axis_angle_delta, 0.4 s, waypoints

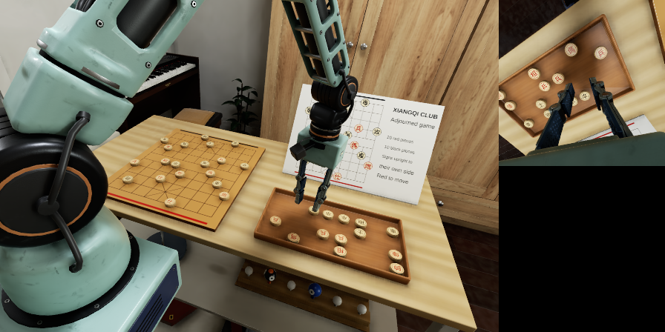R 447 -256 860, 0 0 -100, 27 96 0, 35. Base. Camera -115 -260 1306, 80 23 -55, 32 -95 6

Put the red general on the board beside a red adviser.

position: -4.6 -13.7 -0.9; rotation: 0.00 0.00 -1.00 11.9
base: 0.0 0.0 0.0
